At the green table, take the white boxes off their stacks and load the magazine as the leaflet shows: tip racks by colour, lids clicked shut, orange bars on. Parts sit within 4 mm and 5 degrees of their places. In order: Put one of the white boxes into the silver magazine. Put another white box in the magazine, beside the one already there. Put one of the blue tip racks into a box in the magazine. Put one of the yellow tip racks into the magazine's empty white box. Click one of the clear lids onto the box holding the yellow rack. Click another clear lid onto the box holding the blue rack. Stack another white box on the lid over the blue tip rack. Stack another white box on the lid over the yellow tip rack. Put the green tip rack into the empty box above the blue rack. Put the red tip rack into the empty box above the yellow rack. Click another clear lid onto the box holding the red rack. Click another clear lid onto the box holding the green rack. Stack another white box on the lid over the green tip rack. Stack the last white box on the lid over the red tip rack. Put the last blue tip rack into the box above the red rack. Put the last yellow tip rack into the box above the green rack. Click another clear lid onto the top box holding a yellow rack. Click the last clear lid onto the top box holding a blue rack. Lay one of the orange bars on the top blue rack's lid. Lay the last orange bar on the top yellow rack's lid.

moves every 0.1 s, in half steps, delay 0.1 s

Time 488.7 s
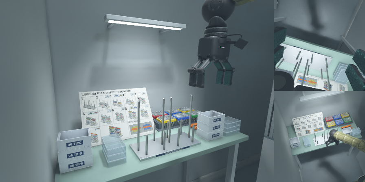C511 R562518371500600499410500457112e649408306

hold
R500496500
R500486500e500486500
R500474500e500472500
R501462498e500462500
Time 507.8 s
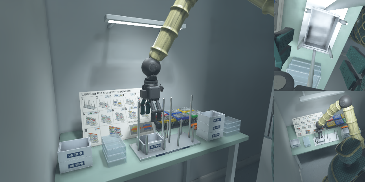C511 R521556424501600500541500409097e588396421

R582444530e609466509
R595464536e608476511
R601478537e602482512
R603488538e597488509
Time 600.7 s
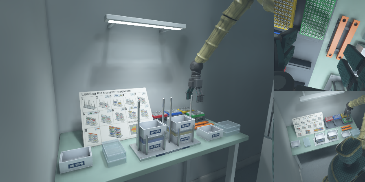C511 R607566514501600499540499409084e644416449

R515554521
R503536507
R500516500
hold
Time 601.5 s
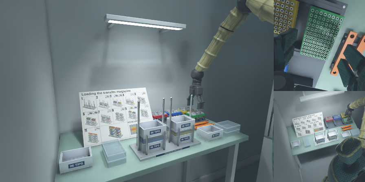C511 R610576518501600500540500409084e644423454

R497532498
R497544498
R497546498
R500542500
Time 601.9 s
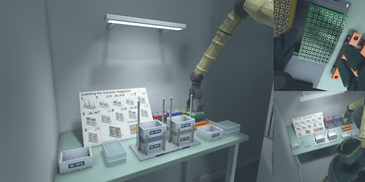C511 R610583518501600500540500409084e642427457

R501530498
R501518498
R499506497
hold
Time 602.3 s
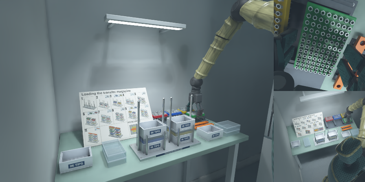C511 R610590518501600500540500409084e640432459

R498498499500500500477
hold
hold
hold
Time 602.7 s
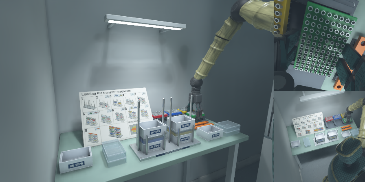C511 R610590518501600500540500409073e640432459

hold
hold
R499486497
R499470497
R499444497
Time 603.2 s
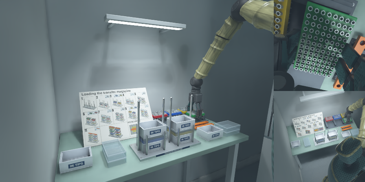C511 R610588518501600500540500409073e641430458

R499420497
R492402493
R484396484
R468402467
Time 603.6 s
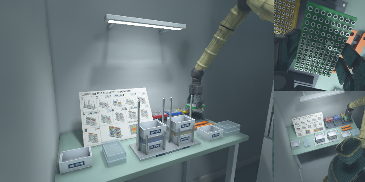C511 R608569517500600501540500409073e644417450

R453414451
R443426440
R437432434
R433440429
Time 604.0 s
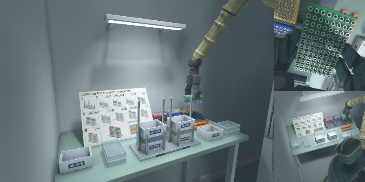C511 R597552505501600501540500409073e638402439

R431444428500500500500
R429450427
R427452426
R427456424
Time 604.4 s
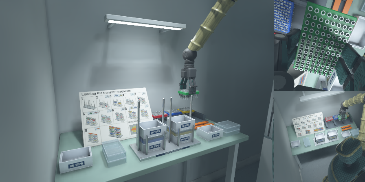C511 R582541489501600501540501408073e629391428

R428458425
R427460424
R425462423
R425464423
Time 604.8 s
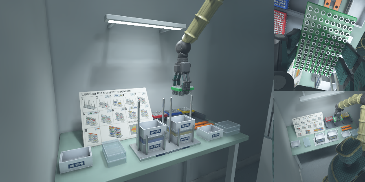C511 R567533473501600501540501408073e620383416

R425466423
R425468423
R425470423
R423472422
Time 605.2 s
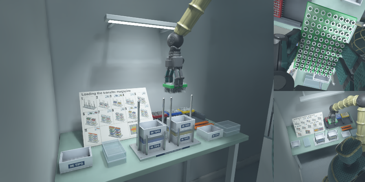C511 R551526456502600501540501408073e611378405

R423474422
R422476421
R422478421
R422484421
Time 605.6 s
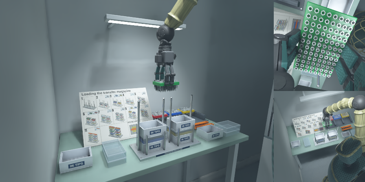C511 R534521439502600501540500408073e601374394

R423490422
R429502427e448500462
R441514439e449506472
R463522464e464510490
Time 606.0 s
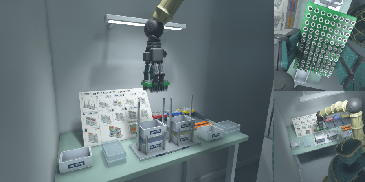C511 R520521424502600501540500408073e590374385

R487524487
R498516499
hold
hold
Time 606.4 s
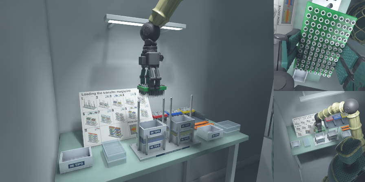C511 R518525423501600500540500408073e587376386

hold
hold
R500510500
R502520501
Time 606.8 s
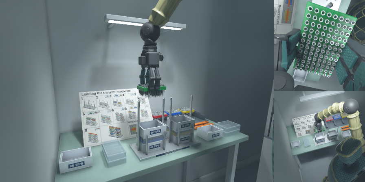C511 R518525422501600501540500409073e587376386

R500532500
R498540499
R500554500
R501568498
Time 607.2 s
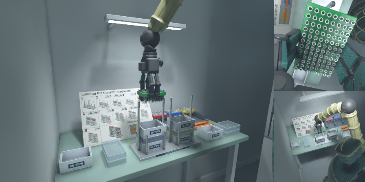C511 R518534422501600501540500409073e581380390

R500578500
R500580500
R500580500
R501580498
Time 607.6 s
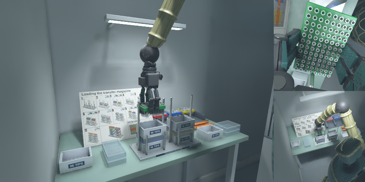C511 R518552423502600500540500408073e570389396

R501574498
R501564498
R501546498
R501530498
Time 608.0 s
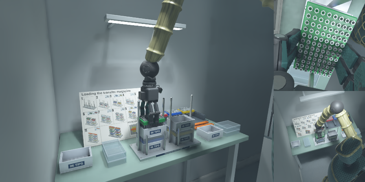C511 R518566422501600500540500409073e560398401

R500518500
R500514500
hold
hold
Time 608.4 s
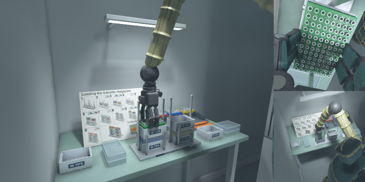C511 R518569422501600500540500409073e559400402

R500504500500502500514
hold
hold
hold
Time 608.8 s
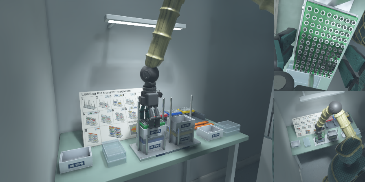C511 R518569423501600500540500408087e558400402

R501496498
R500486500
R500472500
R500446500
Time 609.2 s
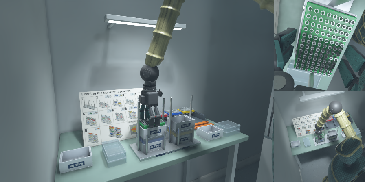C511 R518566423501600500540500408087e560398401

R502424501
R503406511
R506400525e570444477
R510406546e571454491
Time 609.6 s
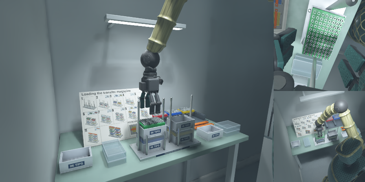C511 R519547425501600501540500408087e573387396

R515420565500500500497
R521438585
R524454596
R525470603
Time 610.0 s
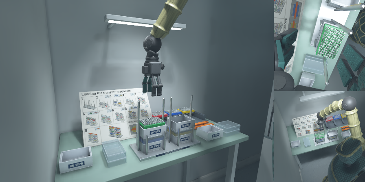C511 R523533442500600500540500408084e588382401

R524484605
R524498608
R526508609
R525516606
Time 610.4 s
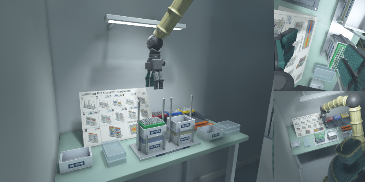C511 R528531465501600500540500408084e595387414

R526524604
R524532600
R523540598
R523550595
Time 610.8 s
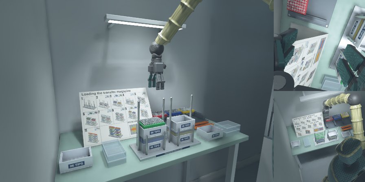C511 R534538488501600500540499408084e598398428

R523558590
R520568584
R518576576
R513586564
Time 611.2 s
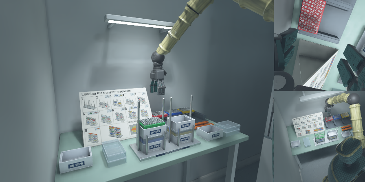C511 R539552506501600500540499408084e598412442

R511592551
R507592532
R502584515
R498560503
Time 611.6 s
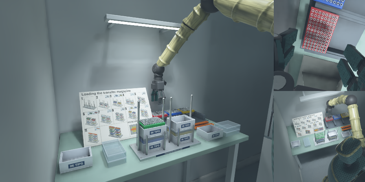C511 R541571515501600500540499408084e595427451

R498536499
R498516496
hold
hold
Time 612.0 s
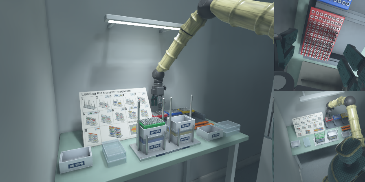C511 R541576515501600500540500408084e593430452

hold
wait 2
R500506500
R498518499501498498500
R497534498
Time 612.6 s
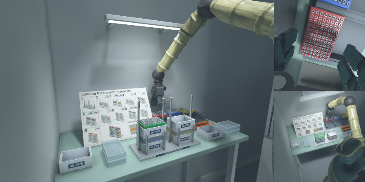C511 R540578515501600501540500408084e593432453

R496546495
R498548496
R501542498
R500530500
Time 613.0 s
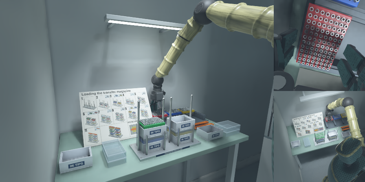C511 R540588514501600501540500409084e590438455

R500520500
R498508499
hold
R499498497500500500477
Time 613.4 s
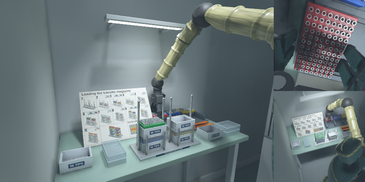C511 R540591514501600501540500409084e589440456

hold
hold
hold
hold
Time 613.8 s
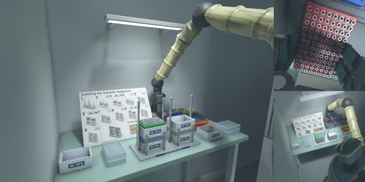C511 R540591514501600501540500409073e589440456

hold
R501488498
R501472498
R500446500
R499424497
R500406493
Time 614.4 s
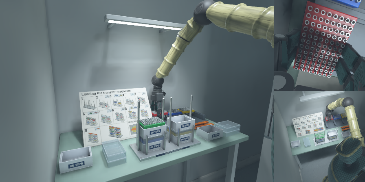C511 R540583515501600501540500409073e592433453

R502398485
R508400467e523420458
R513408447e523416451
R515416432e525418447
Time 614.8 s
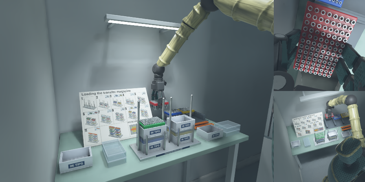C511 R541562510501600501540501409073e597416444

R519422425e527420444
R520428419e526424441
R521432415e527426439
R522436413e528430438
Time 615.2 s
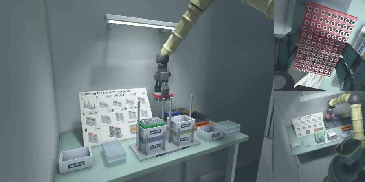C511 R545546493501600502540501409073e603399431

R521440410e530434434
R522444408e529438431
R522444408e530442430
R523448407e531444428
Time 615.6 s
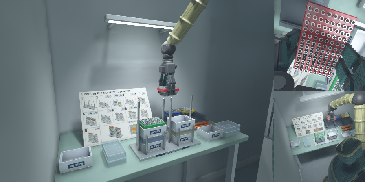C511 R550533474501600502540501409073e609385416

R524452405e531448428
R525456403e534452427
R523460402e534456427
R522476408497500501500e524466437
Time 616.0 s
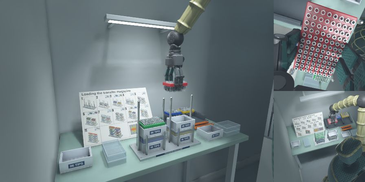C511 R555524457501600502540501409073e615376404

R518492422e514476453
R511510455e501492482
R503520483e491504504
R499518497e491506511
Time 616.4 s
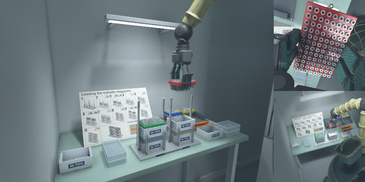C511 R559522441501600501540501409073e617371394

Re497504505
hold
hold
hold
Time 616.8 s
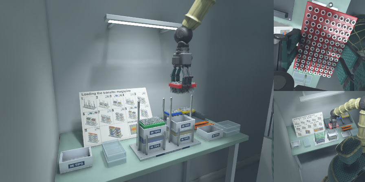C511 R559524441501600500540500408073e617371394

R499500502
R499502502
hold
hold
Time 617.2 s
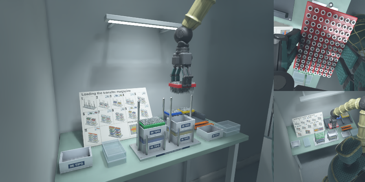C511 R559524441501600500540500408073e616372395

hold
R500508500501500498500
R501520498
R499530497501500498500
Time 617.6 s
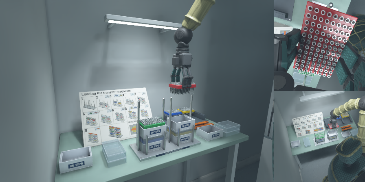C511 R559526441502600501540500408073e614372395

R500540500
R500556500
R501570498
R500578500
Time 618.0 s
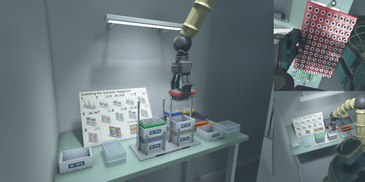C511 R559538441502600501540500409073e605377402

R498580499
R499580497
R501580498
R501574498
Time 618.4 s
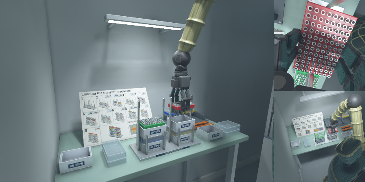C511 R559554441502600501540500408073e596384409

R500566500
R500546500
R501530498
R501518498
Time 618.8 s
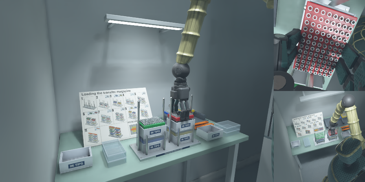C511 R559567441502600501540500409073e584394417

R501514498
R500508500
hold
hold
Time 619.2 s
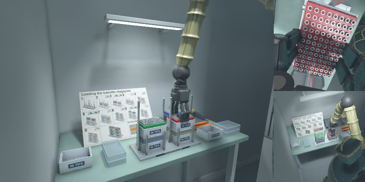C511 R559569441502600501540500409073e583395418

R500504500500500500514
hold
hold
hold
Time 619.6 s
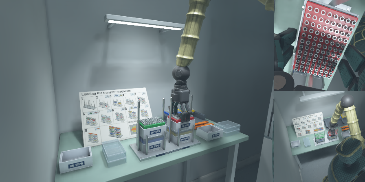C511 R559570441502600501540500409087e583396419

R499490497
R499480497
R500458500500500500511
R502432501
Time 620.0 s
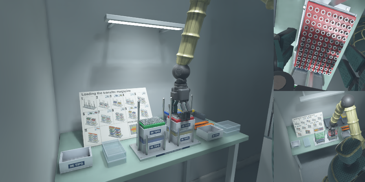C511 R559565441502600501540500409088e586393416

R522424506
R557436518
R587460531
R601486537
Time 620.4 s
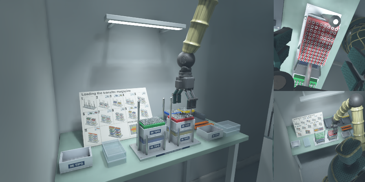C511 R570551445501600501540501409098e604383412

R606506537
R604516536
R602522535
R603526534
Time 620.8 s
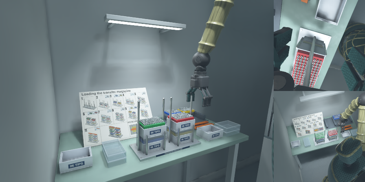C511 R592554453501600501540500409098e621384419

R604530536
R602534535
R601536534
R600538536501500498500
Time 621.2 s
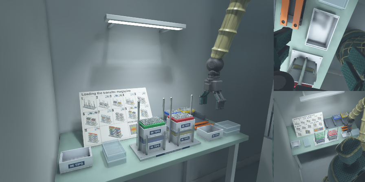C511 R614561460501600501540500408098e636390426

R600544536
R599550533
R587554531
R571558526
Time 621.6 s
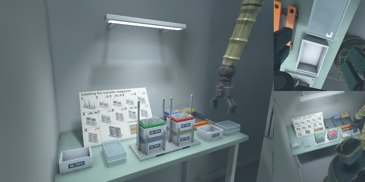C511 R635571468501600500540500409098e650399434

R548554517
R521540508
R504524500
hold
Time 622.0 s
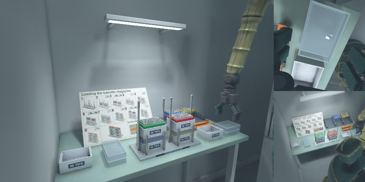C511 R641580470501600500540500409098e651406441

R499500497500500500500
hold
hold
R500508500
